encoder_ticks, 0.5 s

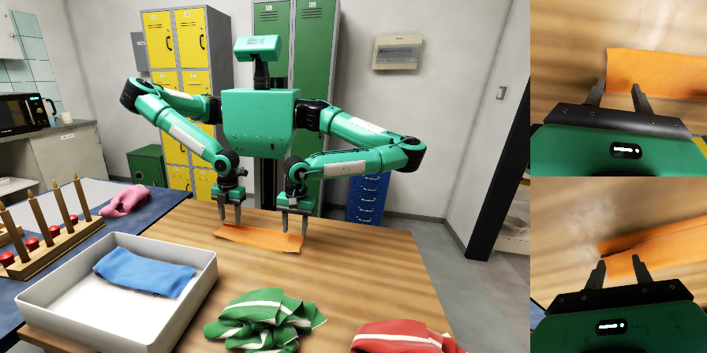R joints 106 11 -122 106 -83 57 -85, 492 11 48, 1 1 -100, 10 99 1, 50. L joints 72 54 -84 117 75 -88 57, 503 242 48, 2 1 -100, -11 -99 -2, 51. Torso joints 594. Base. Camera 1189 341 516, -89 -26 -38, -28 96 0
3249,2170,656,3251,1108,2701,1076,50,2867,2657,1098,3383,2904,1048,2702,51,594,0,0,2048

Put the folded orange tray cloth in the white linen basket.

3235,2165,661,3228,1119,2710,1015,50,2859,2647,1102,3364,2910,1053,2732,51,594,0,0,2048
